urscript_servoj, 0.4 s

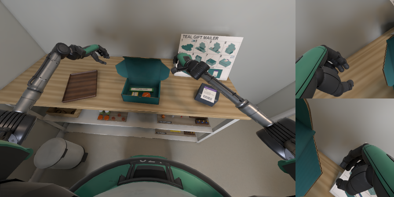R joints 43 40 -47 96 9 -39 50, 650 -148 185, 54 13 -83, 82 14 55, 26, tips 15 26 125, 21 67 125, 4 67 125, -13 67 121, -28 70 109. L joints 42 43 -22 76 80 -48 -19, 654 291 211, 29 -37 -88, -87 27 -41, 26, tips 15 -26 125, 21 -67 125, 4 -68 125, -13 -68 122, -27 -70 109. Torso joints 314. Base. Head 2 50. Camera 103 3 561, 59 3 -80, 4 -100 0
servoj([0.7458, 0.6991, -0.8258, 1.6823, 0.1526, -0.6739, 0.8795]) # right
rq_move(186) # right
set_thumb([0.015, 0.026, 0.125]) # right
set_index([0.021, 0.067, 0.125]) # right
set_middle([0.004, 0.067, 0.125]) # right
set_ring([-0.013, 0.067, 0.121]) # right
set_little([-0.028, 0.070, 0.109]) # right
servoj([0.7341, 0.7587, -0.3825, 1.3229, 1.3996, -0.8303, -0.3318]) # left
rq_move(185) # left
set_thumb([0.015, -0.026, 0.125]) # left
set_index([0.021, -0.067, 0.125]) # left
set_middle([0.004, -0.068, 0.125]) # left
set_ring([-0.013, -0.068, 0.122]) # left
set_little([-0.027, -0.070, 0.109]) # left
set_torso([0.314])
set_base([0.000, 0.000, 0.0000])
set_head([0.0434, 0.8729])

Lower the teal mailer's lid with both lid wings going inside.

servoj([0.7496, 0.6981, -0.8268, 1.6823, 0.1539, -0.6801, 0.8768]) # right
rq_move(187) # right
set_thumb([0.015, 0.026, 0.124]) # right
set_middle([0.004, 0.068, 0.125]) # right
servoj([0.4967, 0.7150, -0.3733, 1.6175, 0.6018, -0.5694, 0.2516]) # left
rq_move(187) # left
set_index([0.021, -0.067, 0.126]) # left
set_torso([0.313])
set_base([0.000, 0.000, -0.0001])
